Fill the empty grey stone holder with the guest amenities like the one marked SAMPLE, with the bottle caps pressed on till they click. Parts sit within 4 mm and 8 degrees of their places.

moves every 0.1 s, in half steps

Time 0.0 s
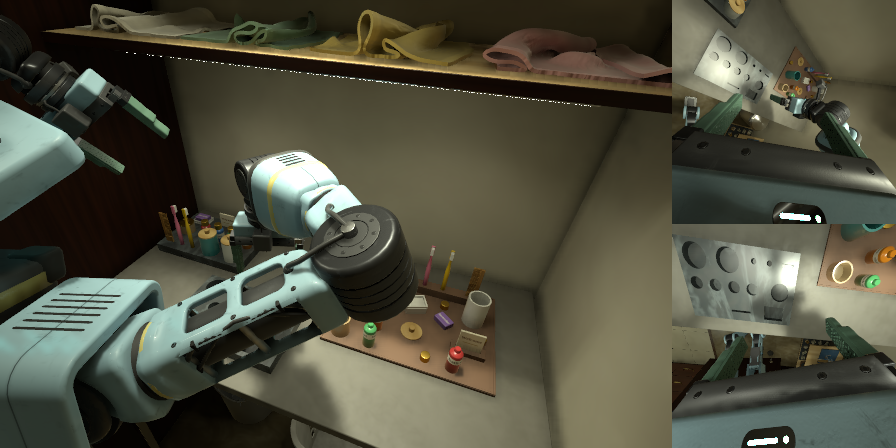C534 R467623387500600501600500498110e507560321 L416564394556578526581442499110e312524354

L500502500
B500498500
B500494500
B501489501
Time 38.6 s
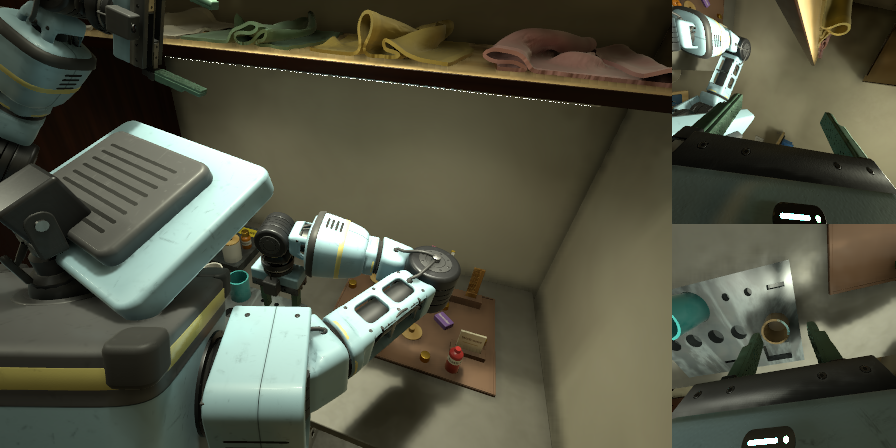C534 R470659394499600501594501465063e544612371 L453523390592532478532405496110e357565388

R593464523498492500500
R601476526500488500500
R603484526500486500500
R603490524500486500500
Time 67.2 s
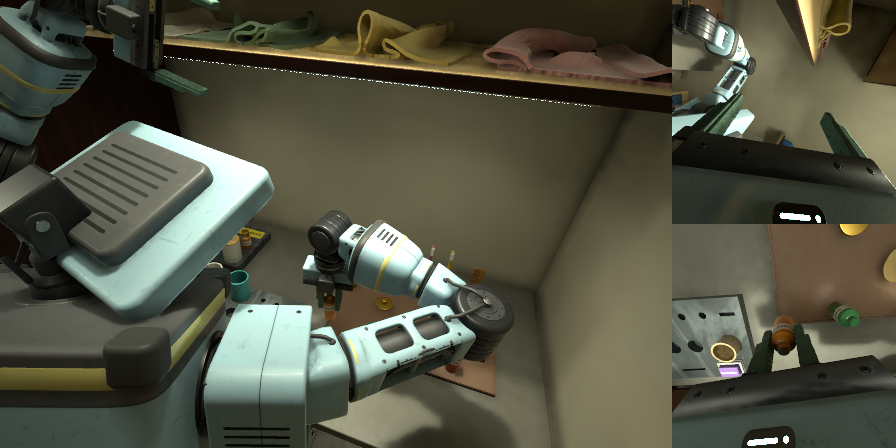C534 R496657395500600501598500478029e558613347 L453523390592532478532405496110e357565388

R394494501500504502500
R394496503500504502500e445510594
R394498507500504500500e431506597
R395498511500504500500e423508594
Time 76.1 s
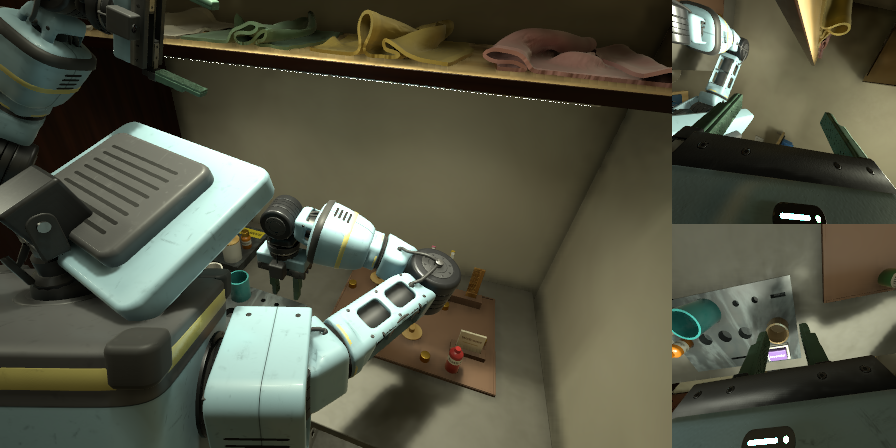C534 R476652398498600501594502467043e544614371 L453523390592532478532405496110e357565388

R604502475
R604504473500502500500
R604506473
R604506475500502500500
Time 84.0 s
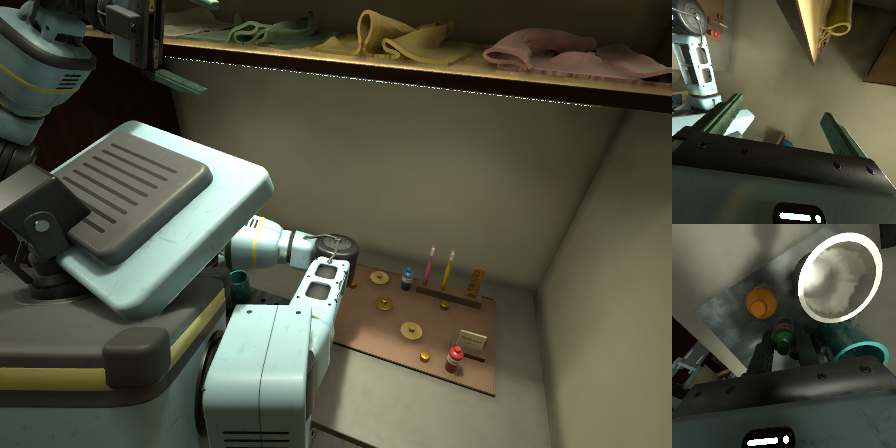C534 R424671408498600500559502581029e501624396 L453523390592532478532405496110e357565388

R500502500500500500507
hold
hold
R500492500
R500476500
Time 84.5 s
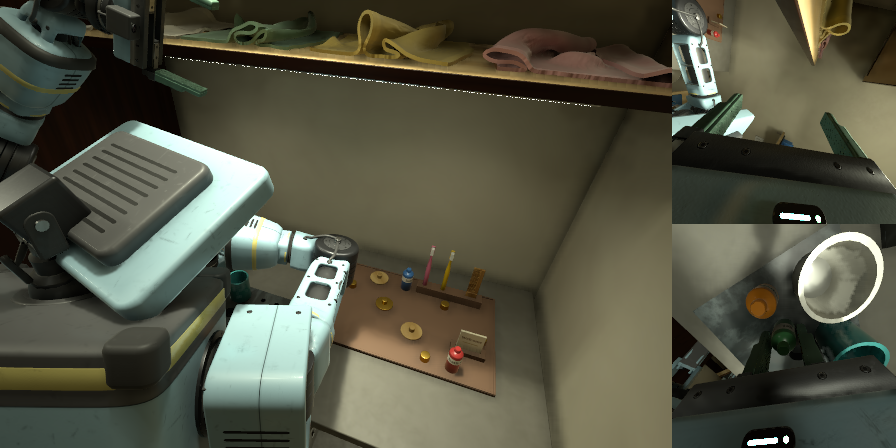C534 R424672408498600500559502581036e501624396 L453523390592532478532405496110e357565388

R500458502
R500442502e497462508
R518436496500504500500
R549440487500506500500
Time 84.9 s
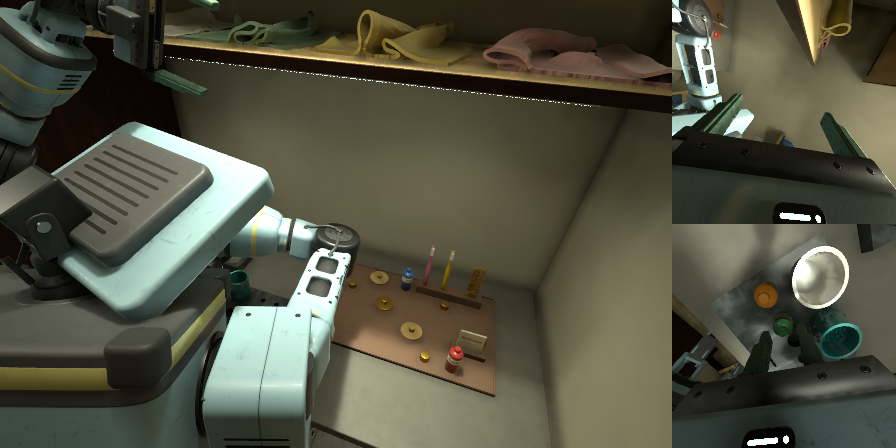C534 R425660408498600500560501580036e502617397 L453523390592532478532405496110e357565388

R578452480498510500507
R596468474498512498500e589472467
R604482471500516498500e598464456
R604488471500518500500e601474446
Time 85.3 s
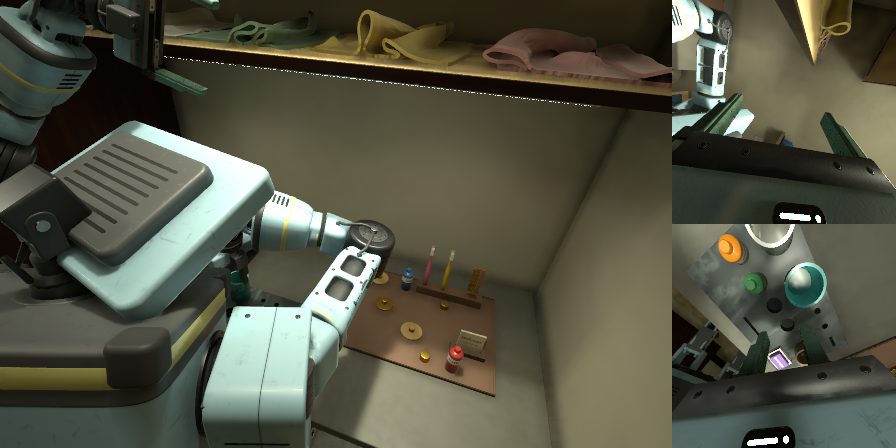C534 R444652403498600501567501575043e520611390 L453522390592532478532405496110e357565388

R604492471498518500500
R604492471498520500500
R604496471498522498500
R604498471500522498500
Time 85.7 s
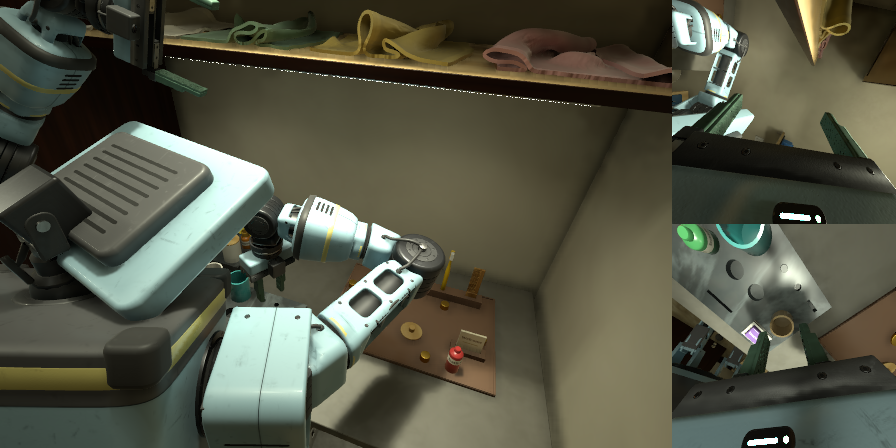C534 R467651397498600500577501564043e540610375 L453523390592532478532405496110e357565388

R604498471500522498500
R604500471498524500500
R604500471498524500500
R604500471500524498500
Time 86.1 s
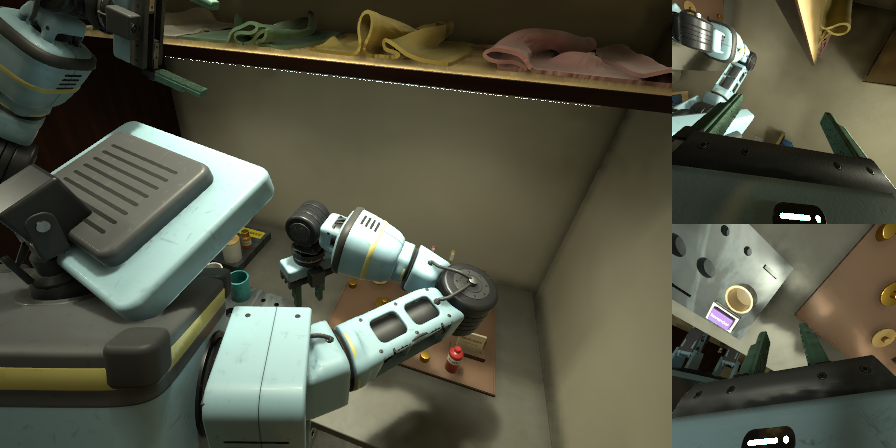C534 R489651391498600500587502549043e556610353 L453523390592532478532405496110e357565388

R604500473500524498500
R604500473500524500500
R604500471500524500500
R604500471500524498500
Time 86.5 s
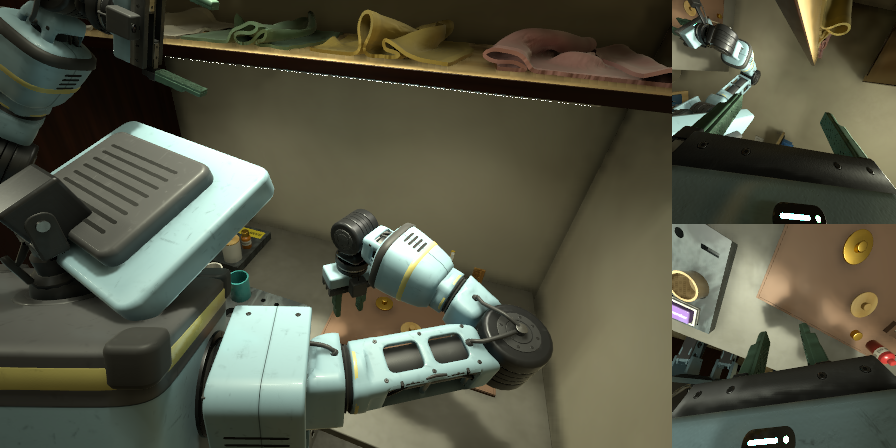C534 R512651385498600501594501533043e564608328 L453523390592532478532405496110e357565388

R604500473500524498500
R604502471500524500500
R604504471500522500500e495492414
R604506471500520498500
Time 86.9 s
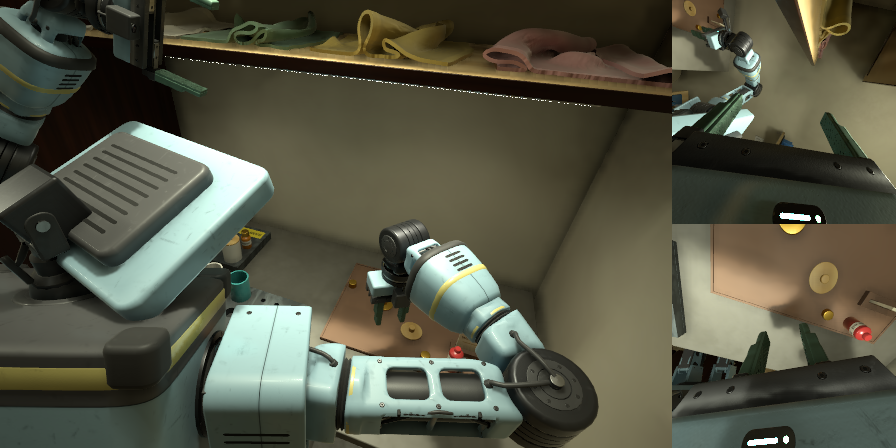C534 R534651379499600501599501516043e564605307 L453523390592532478532405496110e357565388

R604508473500518498500
R606510473498518500500
R602514474500516500500e490496459
R598518472500514498500e491498467
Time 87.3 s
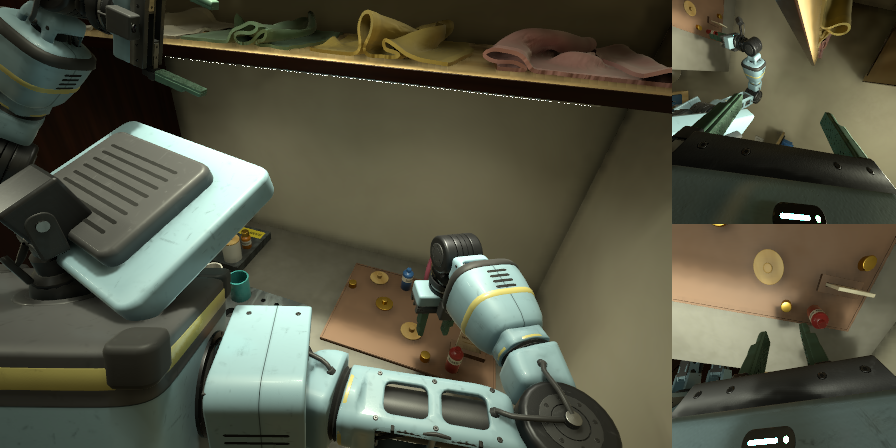C534 R554653374499600501600501504043e562603296 L453523390592532478532405496110e357565388

R580522478500510498500e494500479
R551524487
R523520494
R508512497
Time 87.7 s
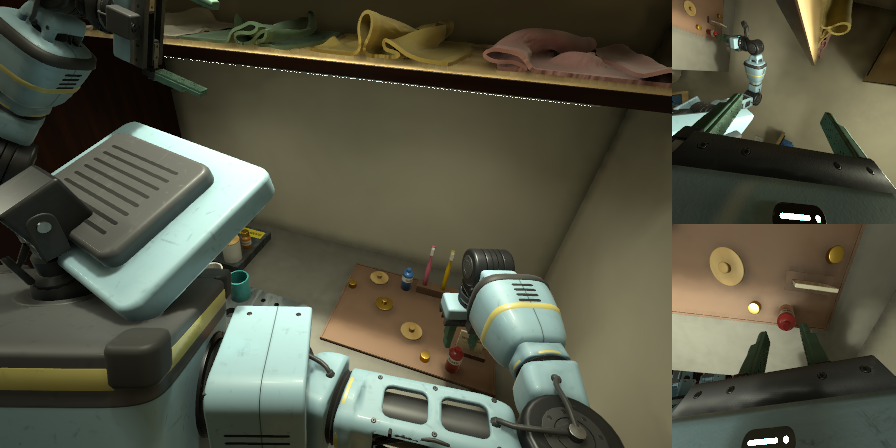C534 R569658370499600501600501499043e561603293 L453523390592532478532405496110e357565388

R502502500500502500500
hold
hold
R500508502500500498500
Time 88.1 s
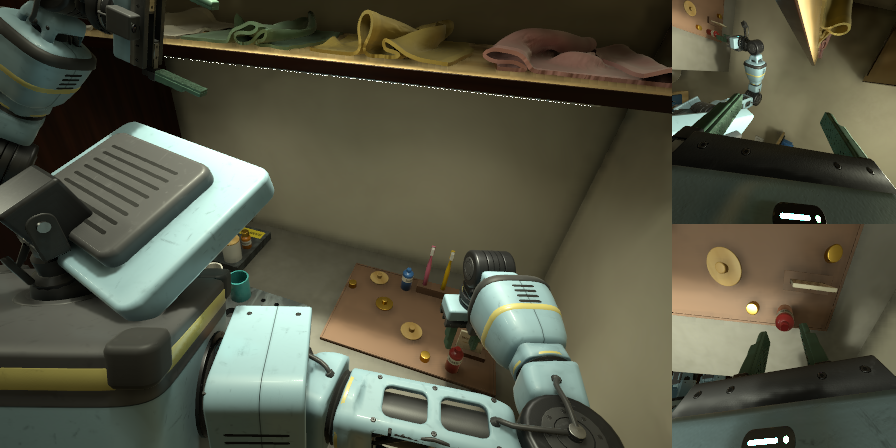C534 R569658370499600501600501498043e561603293 L453523390592532478532405496110e357565388

R502518504
R500528504
R500538502
R500542500
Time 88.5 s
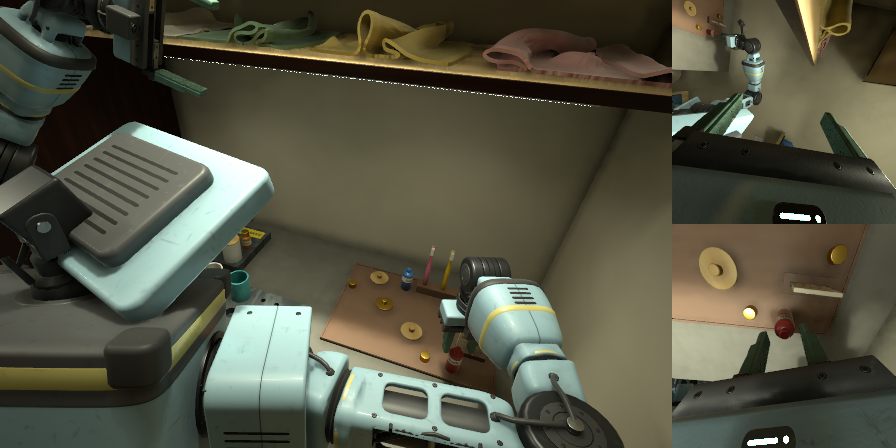C534 R570664370500600501600500498043e561603294 L453523390592532478532405496110e357565388

R500540498
R500532500
R500522500
hold
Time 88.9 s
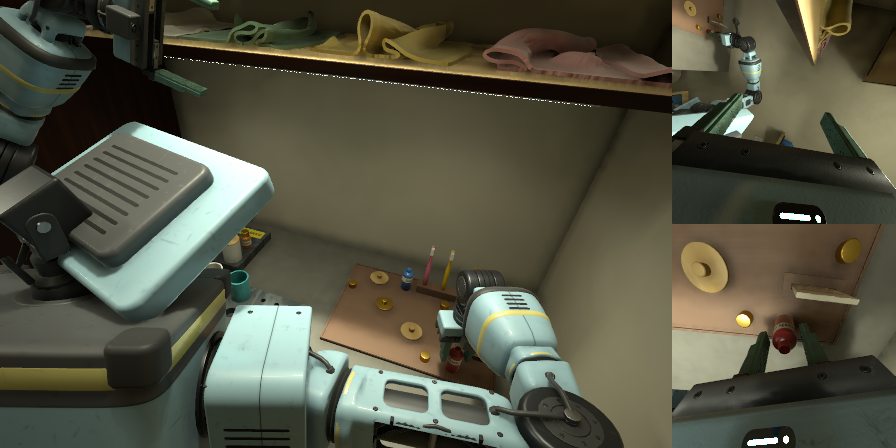C534 R570671370500600501600500498043e561603294 L453523390592532478532405496110e357565388

R500502500
R500500500502500500480
hold
hold
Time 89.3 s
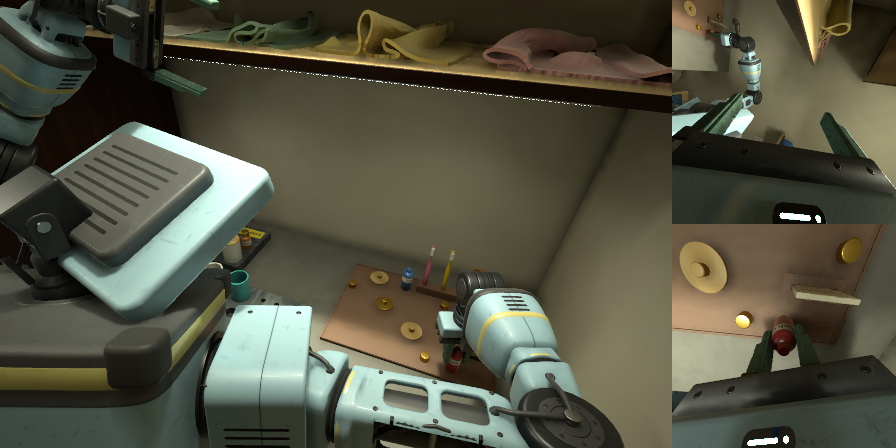C534 R570671370500600501600500498029e561603294 L453523390592532478532405496110e357565388

hold
hold
R500500500500500498493
R500500500500500498504
hold
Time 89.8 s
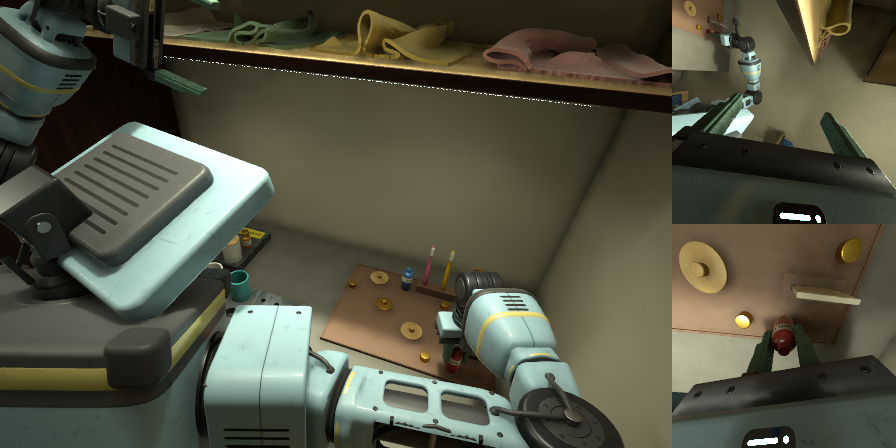C534 R570671370501600501600499498029e561603294 L453523390592532478532405496110e357565388

hold
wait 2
R500488500
R498474500e500506496
R482458504
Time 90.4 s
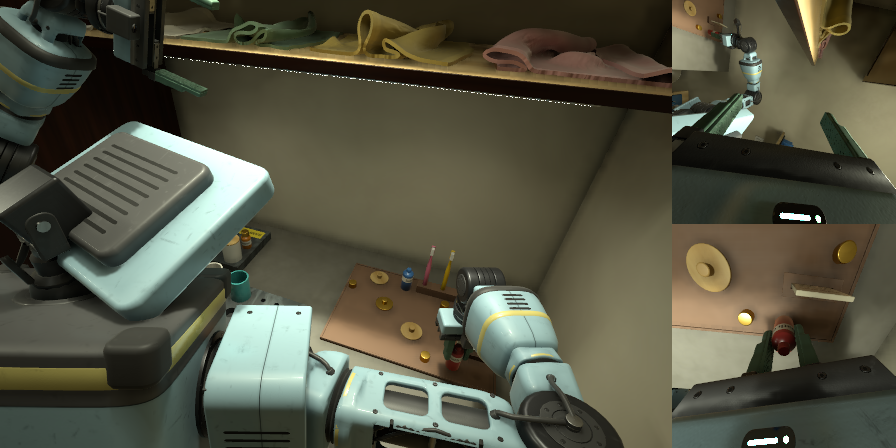C534 R569667370501600501600499498029e561603294 L453523390592532478532405496110e357565388

R463446510500502500500
R433448517498504500500
R408458523500506502500
R396470527500506502500
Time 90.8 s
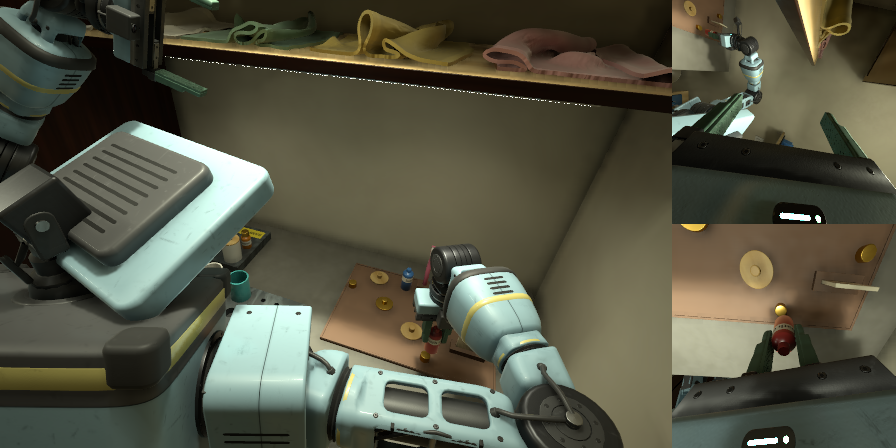C534 R553657374501600501600499494029e562603296 L453523390592532478532405496110e357565388

R392478527500508502500e511510547
R390486527498510500500e512514563
R390488527500510500500e511516571
R390492527500510502500
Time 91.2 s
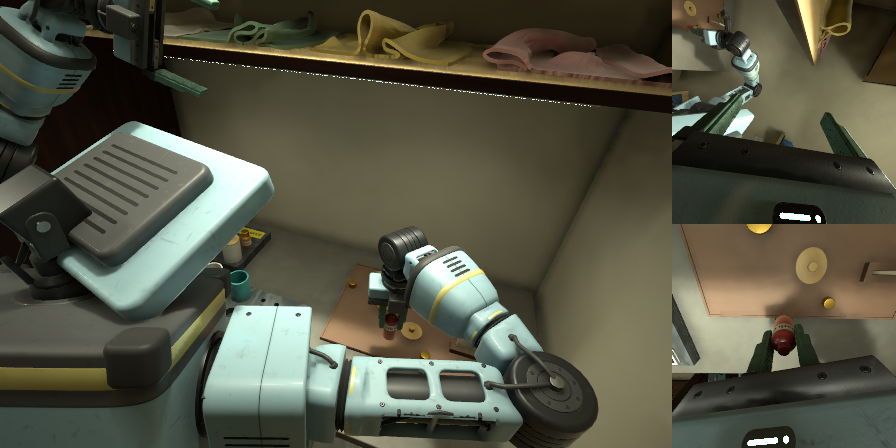C534 R530654380501600501599499488029e564605309 L453523390592532478532405496110e357565388

R390496527500512502500
R390498527500512500500
R390498527500512500500
R388498527500512502500
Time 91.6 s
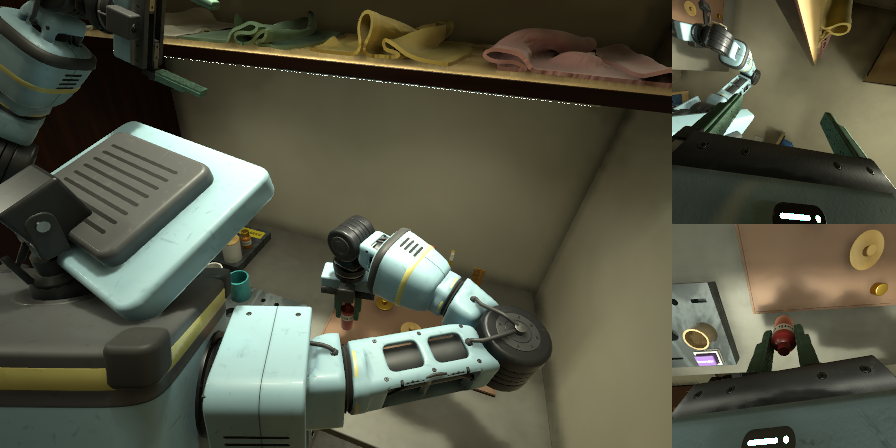C534 R509654385501600501598499480029e563608331 L453523390592532478532405496110e357565388

R390500527500512502500
R390500527500512502500e452512623
R390500527500512500500e442506622
R390500527500510500500e429504618
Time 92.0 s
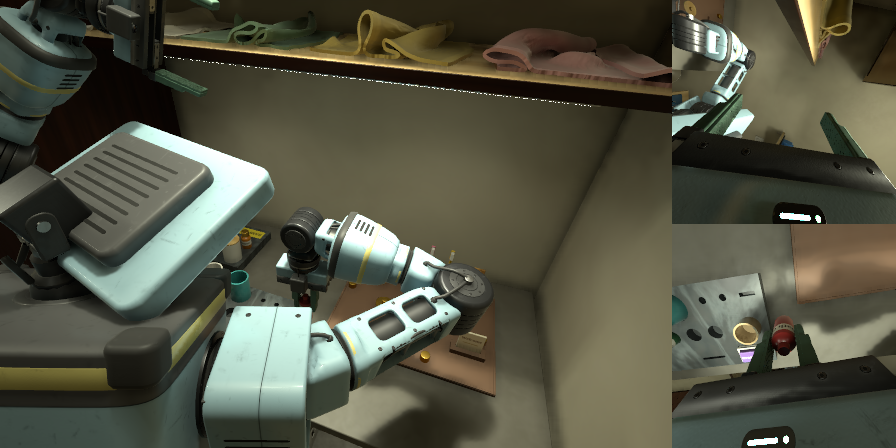C534 R482654391500600500596500471029e554611358 L453523390592532478532405496110e357565388

R390504527500510502500e424506606
R388510527500510502500
R390516525500508502500
R396526525502506500500
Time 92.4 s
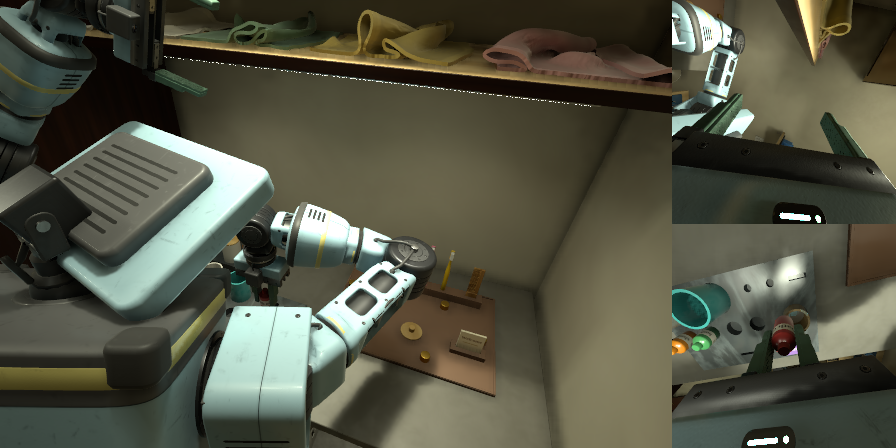C534 R461656396500600500594500465029e535613380 L453523390592532478532405496110e357565388

R410538521502506500500
R439542514
R473538509
R492522503
